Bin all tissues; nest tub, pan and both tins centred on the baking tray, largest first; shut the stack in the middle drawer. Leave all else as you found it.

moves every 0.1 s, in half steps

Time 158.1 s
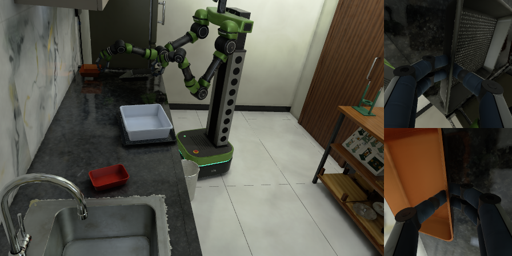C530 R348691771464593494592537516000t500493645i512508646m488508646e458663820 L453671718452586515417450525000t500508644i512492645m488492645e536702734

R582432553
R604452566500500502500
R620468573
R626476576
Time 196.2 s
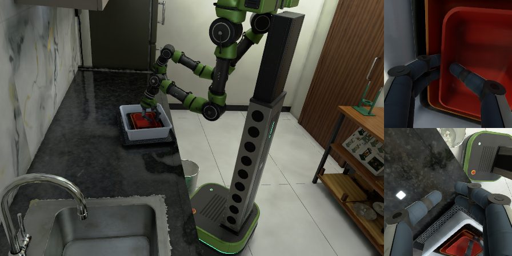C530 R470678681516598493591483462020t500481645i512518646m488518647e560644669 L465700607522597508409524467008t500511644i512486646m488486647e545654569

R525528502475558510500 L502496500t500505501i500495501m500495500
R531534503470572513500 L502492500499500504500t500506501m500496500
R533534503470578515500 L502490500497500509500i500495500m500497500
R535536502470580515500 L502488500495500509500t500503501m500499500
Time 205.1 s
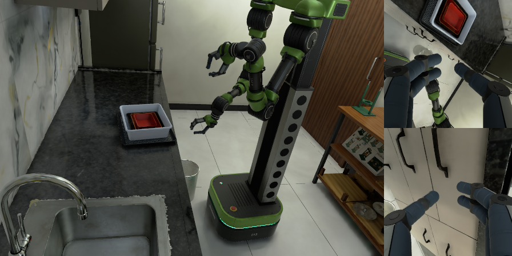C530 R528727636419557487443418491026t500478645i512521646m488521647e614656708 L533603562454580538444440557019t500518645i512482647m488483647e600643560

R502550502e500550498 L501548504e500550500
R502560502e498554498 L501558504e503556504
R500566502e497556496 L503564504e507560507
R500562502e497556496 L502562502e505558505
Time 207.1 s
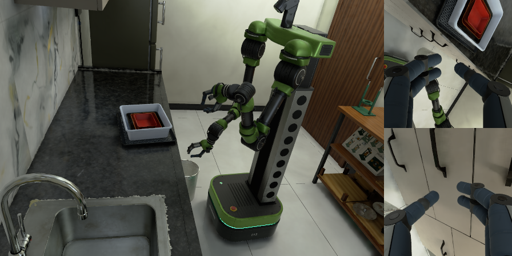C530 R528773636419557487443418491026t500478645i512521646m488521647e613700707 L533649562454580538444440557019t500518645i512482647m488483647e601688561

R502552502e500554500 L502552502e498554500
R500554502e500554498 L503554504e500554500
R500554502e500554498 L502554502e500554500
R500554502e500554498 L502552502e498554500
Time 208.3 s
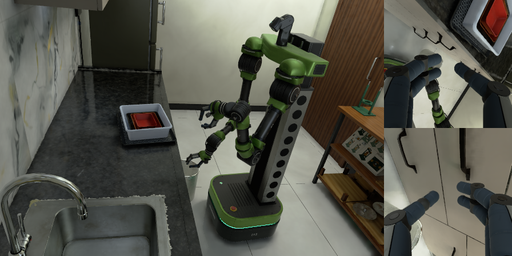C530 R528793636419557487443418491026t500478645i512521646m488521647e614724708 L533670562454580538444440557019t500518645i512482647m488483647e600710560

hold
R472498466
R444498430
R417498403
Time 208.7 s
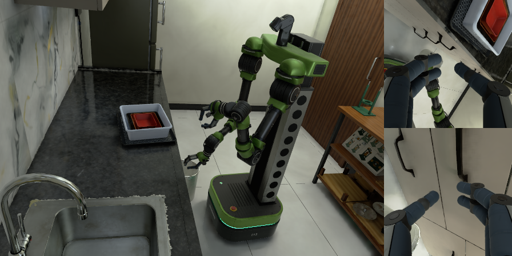C530 R523793630419557487444418491026t500478645i512521646m488521647e611724704 L533670562454580538444440557019t500518645i512482647m488483647e600711560

R414502401500498500500
R437500427
R465500461
hold
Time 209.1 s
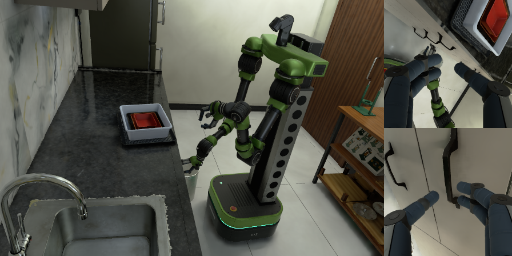C530 R513794619419557487444418490026t500478645i512521646m488521647e600723690 L532670562454580538444440557019t500518645i512482647m488483647e600711560

hold
hold
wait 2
R475520496
R450540490
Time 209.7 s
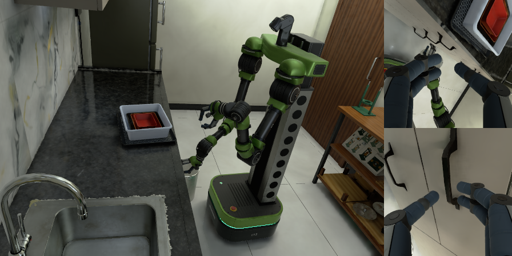C530 R512794618419557486444418490026t500478645i512521646m488521647e599723689 L533670562454580538444440557019t500518645i512482647m488483647e600711560

R437548488
R443542489t500503500i500497500m500497500
R458530493t500504499i500497499m500496499
R467522495t500503500i500497500m500496500
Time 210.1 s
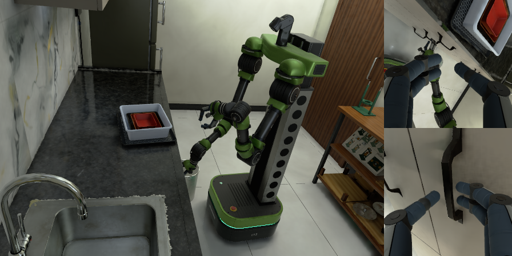C530 R503802616419557486444418490022t500480645i512519646m488519647e591721681 L532670562454580538444440557019t500518645i512482647m488483647e600711560

R477514498t500504500i500496500m500495500
R484510499m500495500
R490506500t500504500i500496500m500495500
R492506499t500504500i500496500m500495500
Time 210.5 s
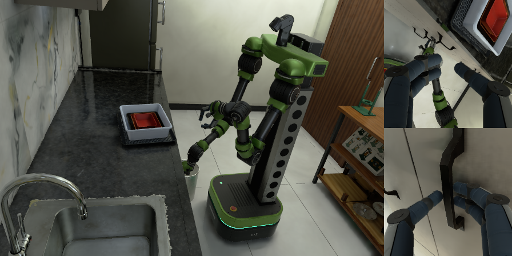C530 R500804616419557486444418490013t500484645i512515646m488514647e588719679 L533670562454580538444440557019t500518645i512482647m488483647e600711560

R494504499t500504500i500496500m500495500
R494504499t500504500i500496500m500495500
R494504499t500504500i500496500m500495500
R494504501t500504500i500496500m500495500
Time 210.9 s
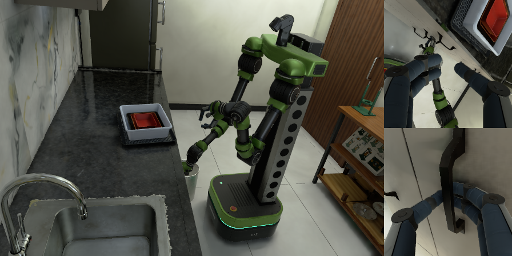C530 R498805615419557486444418490003t500489645i512511646m488508647e586718677 L533670562454580538444440557019t500518645i512482647m488483647e600711560

R502502502t500504500i500496500m500496500
R513500504t500504500i500495500
R525500506500500498500t500502500i500498500
R538500508t500506497i500495498m500494497
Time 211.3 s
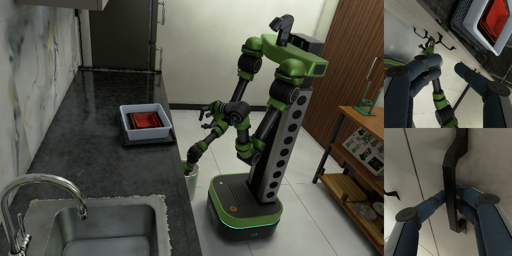C530 R499805616419557486443418490000t500493645i512506646m488505647e587719678 L533670562454580538444440557019t500518645i512482647m488483647e600711560

R555500511499500496500t500515492i500489495m500487494
R574500516501500496500t500522487i500482491m500479489
R609502522501500494500t500517490i500482491
R638500527503500495500t500516489i500480489m500476487
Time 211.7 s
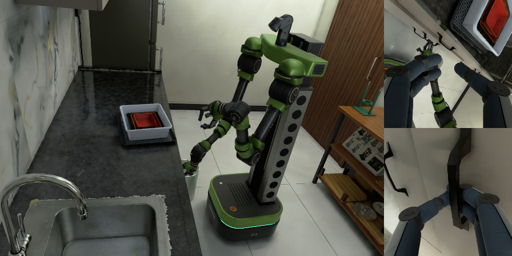C530 R505805617421559486442419491000t500501642i512506647m488506647e593721683 L532670562454580538444440557019t500518645i512482647m488483647e600711560

R653500529501500496500t500516489i500481490m500478488
R653502529501500496500i500483491m500480490
R653502529501500494500
R653502529501500494500
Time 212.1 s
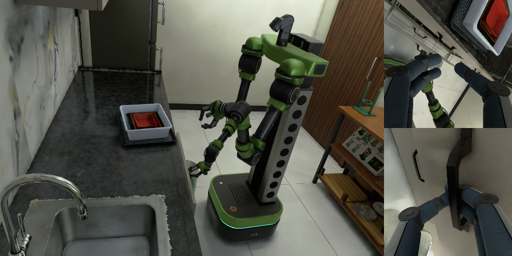C530 R529805621422562487439421490000t500501641i512504645m488504646e605724695 L533670562454580538444440557019t500518645i512482647m488483647e600711560

R653500529501500492500m500480489
R653500529501500494500t500515490
R653500529501500494500
R655500529501500494500m500480490
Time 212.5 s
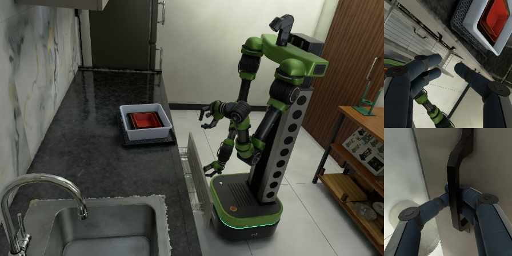C530 R556806625425565488436424489000t500502641i512504645m488503646e610724707 L533670562454580538444440557019t500518645i512482647m488483647e600711560

R655500529501500492500
R653500529501500492500
R640500527501500492500
R628500523501500494500
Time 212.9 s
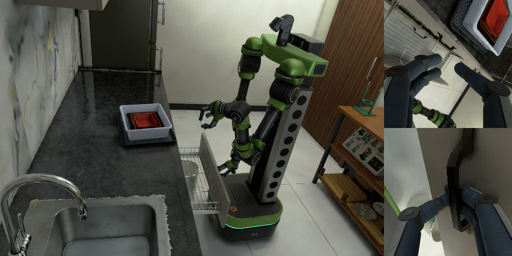C530 R577806629427568488433426489000t500502641i512504645m488503646e609723714 L533670562454580538444440557019t500518645i512482647m488483647e600711560

R605500519501500494500
R586500516
R565500513i500484491
R548500510
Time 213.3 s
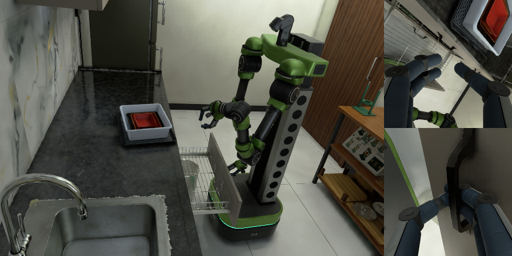C530 R595806632430570488431429489000t500502641i512503645m488502646e606723715 L533670562454580538444440557019t500518645i512482647m488483647e600711560

R534500507500500498500
R523500504
hold
hold
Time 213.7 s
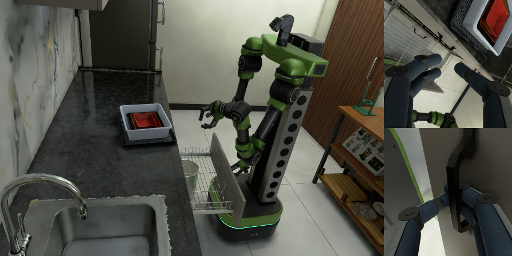C530 R599806632430570488430429488000t500502641i512503645m488502646e605723715 L533670562454580538444440557019t500518645i512482647m488483647e600711560

Ri500484491
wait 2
R502500502500500500500t500508496i500492496m500490496 L450512494500504500500
R504498501t500499500i500499500m500499500 L398526487502508500500
R504496501t500499500i500501500m500501500 L355542484500512498500
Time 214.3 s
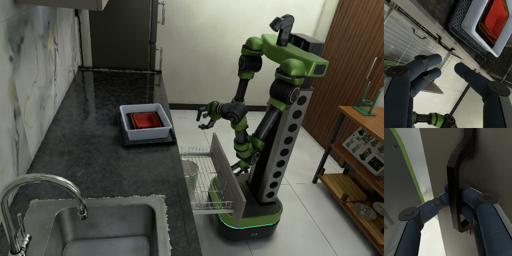C530 R599806633430571488430429488000t500501641i512504646m488504647e605723715 L527672561454580539445440558019t500518645i512482647m488483647e597710561

R506494501i500499499m500499499 L341552482500512498500
R508492501t500499500i500500499m500500499 L339558485496512499500
R511492502t500500499i500499499m500499499 L339558483496512501500
R512488502t500490502i500508500m500510499 L339552481496516503500
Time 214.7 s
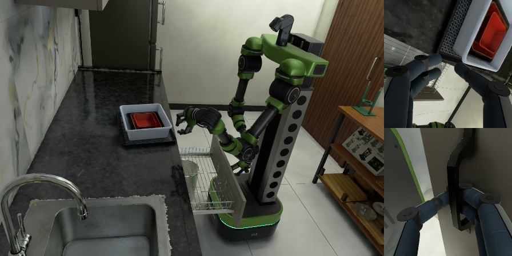C530 R600805633430571488430429488000t500499641i512506646m488506647e605723715 L501681559459581542448441562019t500518645i512482647m488483647e586703560

R517484503t500481503i500516500m500516498 L338550479498518502500
R523476504t500477503i500520500m500519498 L345558482499520504500
R530470507t500484502i500516500m500515499 L360566487501520504500
R540458507t500493501i500505500m500506501 L403552492501514504500
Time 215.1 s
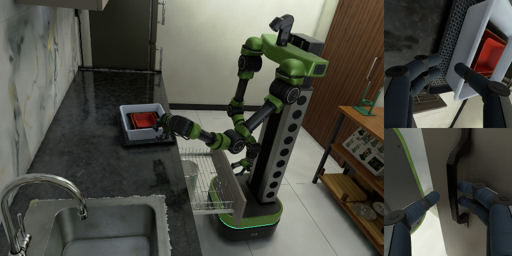C530 R603802633430571488430429488030t500477645i512525646m488524645e604723715 L476690556463580547456441567019t500518645i512482647m488483647e572690558

R544444507498504500500t500503501i500497501m500498502
R524410498489516494500t500503500i500491500m500492501 L484508499
R496374487478532488500t500504500i500496500m500496500
R460352476468544481500t500503500i500495500m500495500
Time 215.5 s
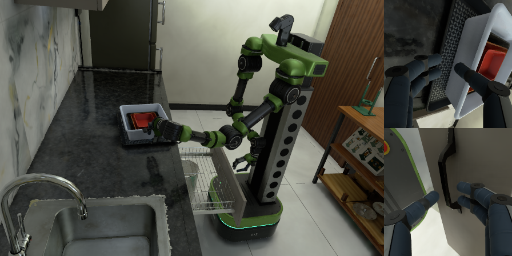C530 R608789633432572489428431497025t500479645i512521646m488521647e602723717 L469694555464580548459440569019t500518645i512482647m488483647e569685557

R432346471462548480500t500505499i500497499m500496499
R412350470460548480500t500501500i500497500m500497500
R398354473460546480500t500505499i500496499m500496499
R388358476460544480500t500499501i500499501m500500501
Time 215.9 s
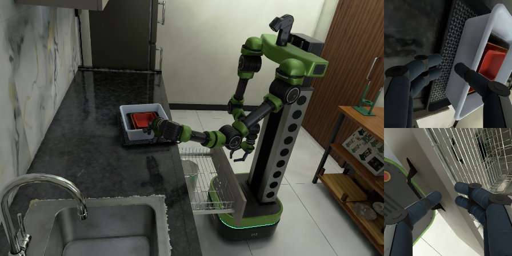C530 R596765628438578491423443530017t500483645i512517646m488517646e605722724 L469694555464580548459440569019t500518645i512482647m488483647e569685557

R383364481462540480500
R378368486462538480500
R375372491462534482500
R371376495464532482500
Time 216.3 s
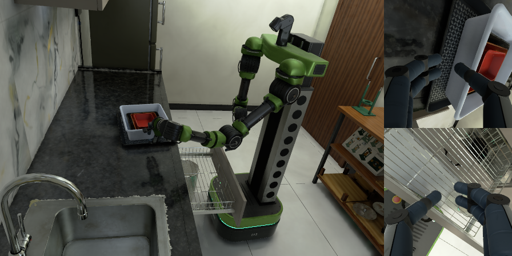C530 R577744626446583486427462557019t500482646i512517647m488518647e614722721 L469694555464580548459440569019t500518645i512482647m488483647e569685557

R368378500467528483500
R365382503468526481500
R361386507468524481500
R358390512468522481500
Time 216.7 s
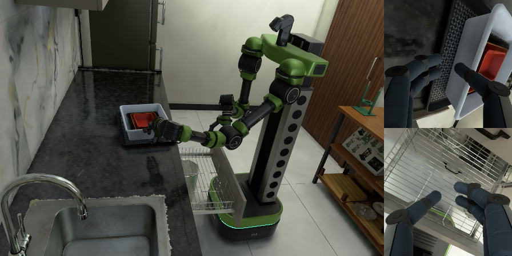C530 R555725625453586478434482572019t500481646i512517647m488518647e613724706 L469694555464580548459440569019t500518645i512482647m488483647e569685557

R357394516470520481500
R353398521472520480500
R352400523474518480500
R350406527474516480500
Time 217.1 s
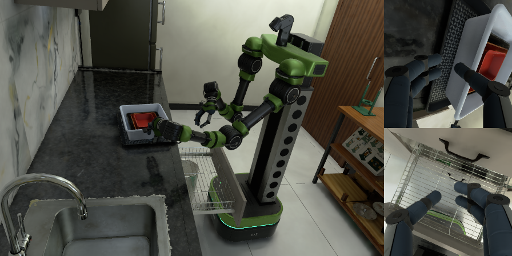C530 R532709628460586469441502581019t500481646i512517647m488518647e594723692 L469694555464580548459440569019t500518645i512482647m488483647e569685557

R349410530476514478500
R346416534476514478500
R344420536478512475500
R342426539478512475500
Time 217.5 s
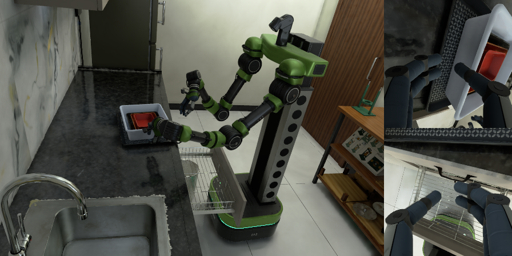C530 R507695632469586460449521583019t500481646i512517647m488518647e570715688 L469694555464580548459440569019t500518645i512482647m488483647e569685557

R341432541480512475500
R337442544479512473500
R335450546481512473500
R334462548481512471500
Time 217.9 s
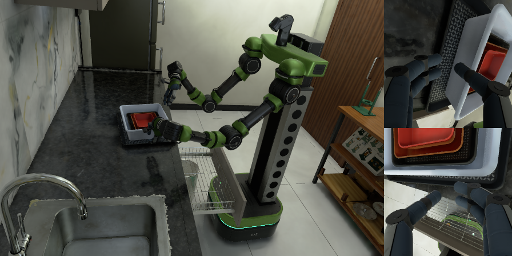C530 R481685639480585451458538583019t500481646i512517647m488518647e548702691 L469694555464580548459440569019t500518645i512482647m488483647e569686557

R334474548483514468500
R336496548484516466500
R341516545486518466500
R362548535488520466500
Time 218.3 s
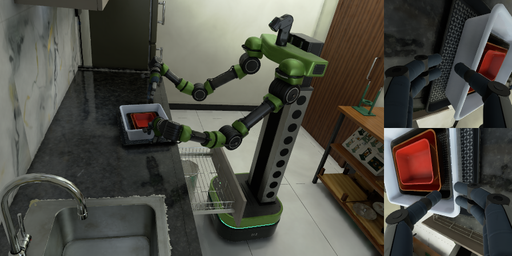C530 R454683647492583444473552581019t500481646i512517647m488518647e532684697 L469694555464580548459440569019t500518645i512482647m488483647e569686557

R385574526488524466500
R419576514491520473500
R457552507495514485500
R484526501
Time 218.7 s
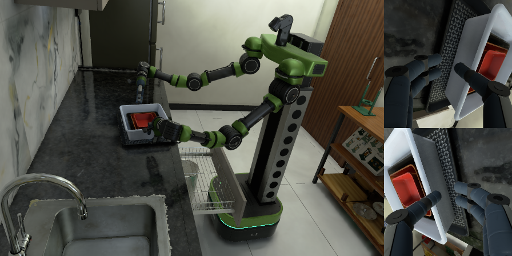C530 R438693651500580440491560579019t500481646i512517647m488518647e523670700 L469694556464580548459440569019t500518645i512482647m488483647e569686557

hold
hold
hold
hold
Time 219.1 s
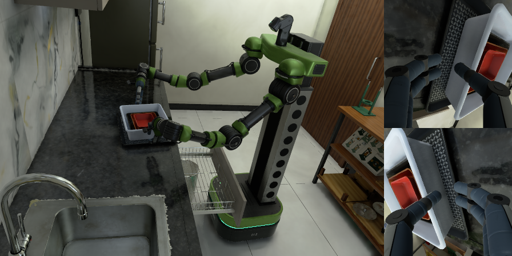C530 R438694650499580440493560580019t500481646i512517647m488518647e523670700 L469694555464580548459440569019t500518645i512482647m488483647e569686557

hold
R506498499
L502498500
R506498499
hold
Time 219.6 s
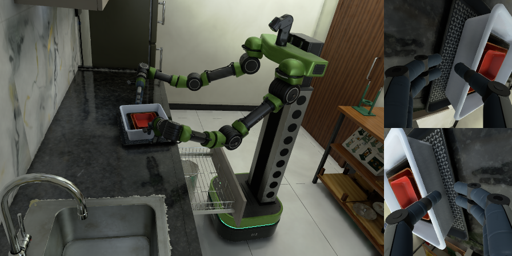C530 R438694650499580440492560580019t500481646i512517647m488518647e524670700 L469694555464580548459440569019t500518645i512482647m488483647e569685557

R504498499
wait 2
R503516491 L499516506
R504534485 L496534513
R503550483 L494550515
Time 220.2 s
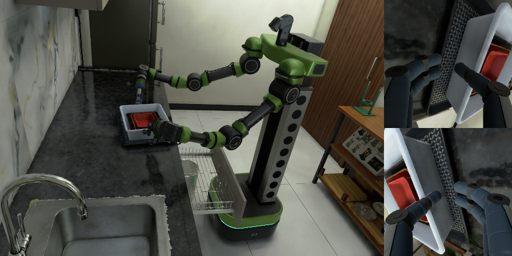C530 R438698649499580440492560580019t500481646i512517647m488518647e524671699 L468697556464580548459440569019t500518645i512482647m488483647e569686557

R504554485 L494554513
R505546491 L497548509
R505536493 L499538508
R506522489 L498522511
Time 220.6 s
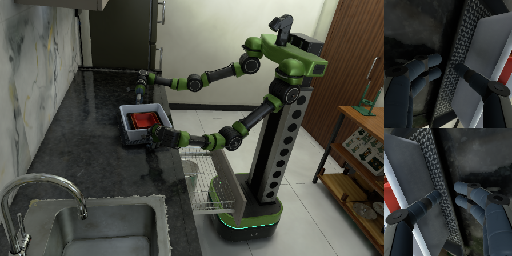C530 R438705647499580440492560580019t500481646i512517647m488518647e524672698 L467705558464580548459440569019t500518645i512482647m488483647e570688559

R508512485498500500500 L497512517
R511506480 L495504521502500502500
R511502482t500505500i500495500m500495500 L495502521t500496500i500504500m500504500
R510502486498500500500i500494500m500494500 Lt500495500i500505500m500505500
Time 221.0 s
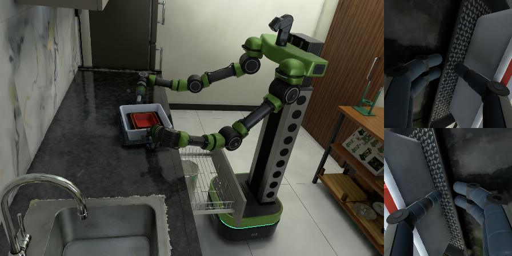C530 R439706645499579439492560579017t500482646i512516647m488516647e525673697 L467706560463579549459439568018t500517645i512483647m488483647e570689560

R509502490t500506500i500494500m500499500 L500502510t500495500i500505500m500501500
R507504491t500506499i500499499 L499504508t500495500i500501500
R507506491t500505500i500499499m500500499 L499506508t500495500m500501499
R507506493t500505500 L501506508t500495500m500501500
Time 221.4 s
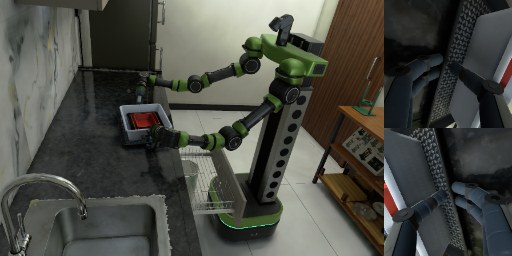C530 R439706644499579439492561579008t500490645i512514647m488517646e525673697 L466706561463579549459439568010t500510646i512484647m488482646e570689560

R507508493t500504500 L501506508t500495500i500501499m500500501
Rt500502499i500496499m500498500 L501508508t500498499i500504499m500502500
Rt500510494i500489496m500491498 Lt500491495i500510496m500508498
R509504490t500519488i500482492m500484494 L500504512t500483490i500517493m500515495
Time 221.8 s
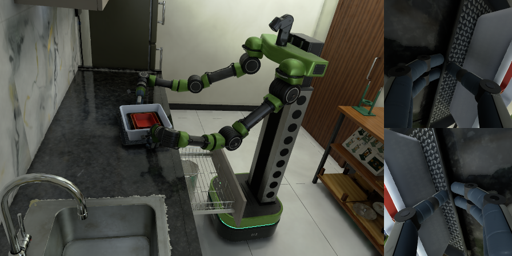C530 R439707644499579439492561579004t500493645i512512646m488515645e525673697 L467707561463579549459439568003t500506644i512486646m488485645e570689560

R508498488t500523486i500480491m500481493 L500498514t500479487i500521491m500518493
R508486488t500521487 L500484512i500521491
R509474490t500520488i500480491 L500472510t500483490i500522490m500517493
R507458495t500516491i500477489m500482492 L501458506t500484491m500518493
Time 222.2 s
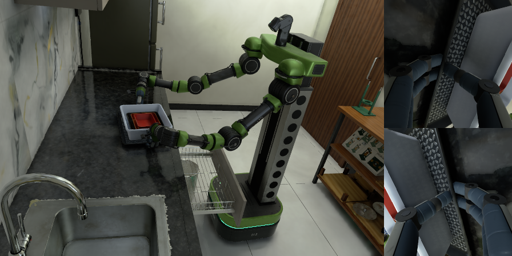C530 R440706643500579439493561579000t500498641i512514647m488515646e526675696 L466706562464580549459440568000t500501641i512487647m488484645e570689561

R506448497t500514492 L503448506t500485492m500519492
R506456499t500513493m500479491 L503456506t500486492m500521491
hold
L501484504
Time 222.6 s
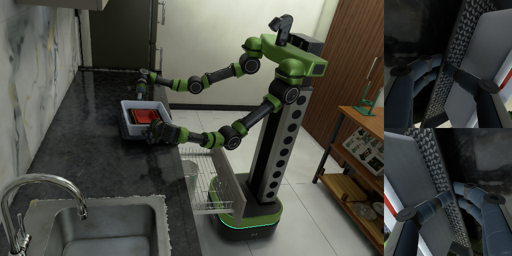C530 R440700643499579439492561579000t500498641i512513647m488516646e526674696 L466701562464579549459439568000t500501641i512487647m488484646e569688561

hold
hold
Lt500487493
R518492501500502498500 L513490506500500500500
R542492507501504496500t500512494i500478488m500478490 L532490511502502498500
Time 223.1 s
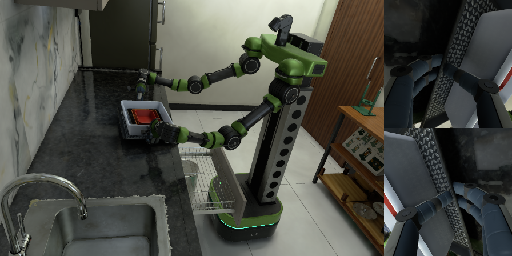C530 R440700643499579439492561579000t500498641i512512647m488516646e526675696 L466700562464579549459439568000t500501641i512487647m488484646e569688561

R565492515503504493500 L551490516503504495500
R580490519503506493500 L562490520503504493500
R597490524503506493500 L577490525503506493500
R623492530503508491500 L596492530503508491500t500488494i500521489m500522490
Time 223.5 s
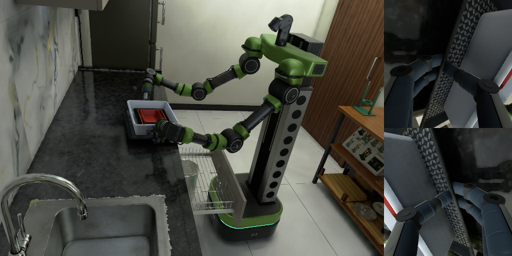C530 R451700646500580440497560580000t500498641i512512646m488515646e534688698 L475700564467580551459440569000t500501641i512487646m488484646e574694562

R646492536501510492500 L615492535503510493500
R661492542501512494500t500511495m500478490 L628492537501510496500
R667490543500512498500 L633490541502512498500
R669490542500510498500 L635492540502512498500
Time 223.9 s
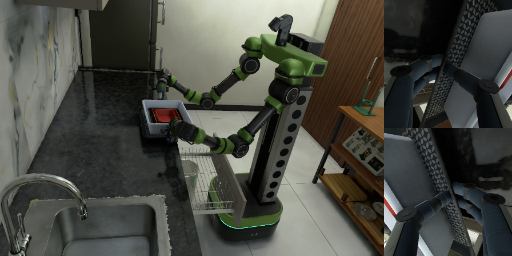C530 R474700652499580440503560580000t500497642i512511646m488515646e552706701 L494700569472580553461440570000t500501642i512488646m488484646e584704565

R667492541500510498500 L635494540502510498500
R665494539500508498500 L636496538500508500500
R664496535500506498500 L638496538500508500500
R662496534500504500500 L644496537
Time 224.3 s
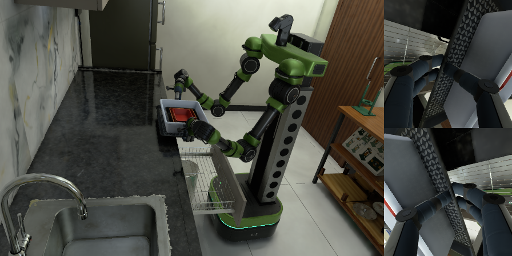C530 R497700658496580440507560580000t500497642i512511646m488515646e573717703 L513699574475580554465440572000t500502642i512488646m488484646e597713570

R659498530 L648498534
R657502526 L650502534502502498500t500489494i500521489m500523489
R642524523500502498500 L637524530
R617558519t500511495m500478489 L613558523
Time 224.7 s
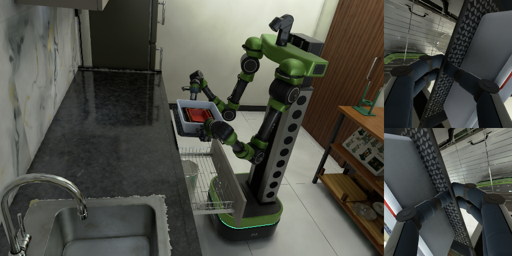C530 R525701663495580440508560580000t500497642i512511646m488515645e594723703 L538701579476580555466440573000t500502642i512488646m488484645e612720576

R581594513 L580596517
R545622505 L547624512
R520638501 L521640507
R508648499 L507646505
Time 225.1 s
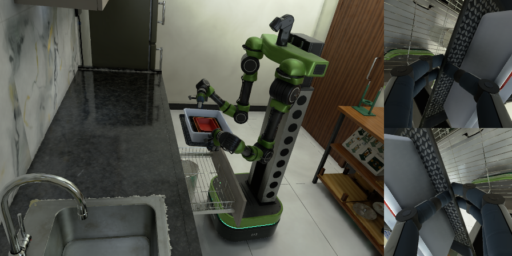C530 R534718664495580440509560579000t500497642i512510645m488515645e614724700 L548718581476580555466440572000t500502642i512489646m488484645e626724586

R506650499 L503650504t500489495
R504650499 L503650506
R504648499 L503650506
R504648497 L503650506
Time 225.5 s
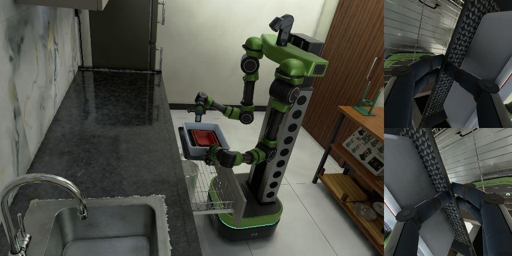C530 R535743664496580440509560579000t500497642i512510645m488515645e623723699 L548742581477580555466440572000t500502642i512489646m488484645e632724592

R504650497 L503650504
R504650497 L503650504
R504650497 L503648504
R504648497 L503648504
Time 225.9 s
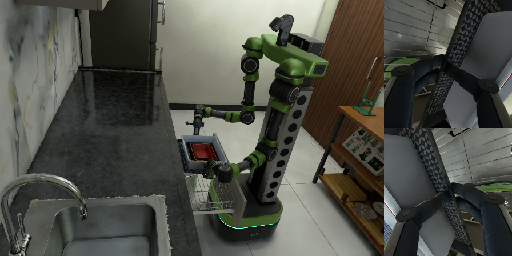C530 R535767664496580440509560579000t500497642i512510645m488515645e623723699 L548767581477580556466440572000t500502642i512489646m488484645e633724592

R502650498 L503648504
R502650498 L503650504
R502650498 L503650506
R504648499t500510496m500477489 L501650504
